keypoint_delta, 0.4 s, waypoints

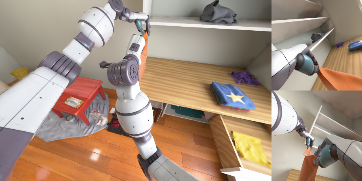R 12 207 498, 16 56 82, 32 -81 49, 0, tips 21 49 153, 31 62 155, 6 60 154. L 78 189 743, 43 88 18, -82 47 -32, 0, tips 24 -51 154, 24 -69 156, 6 -55 152. Base. Head 0 46. Camera 1352, 0 72 69, 100 0 0

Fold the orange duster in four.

R493491506501511491501512493t504530487i497479491m501491495 L499509509492504490493506490t500467486i505525490m501505497 B500500500 E500500
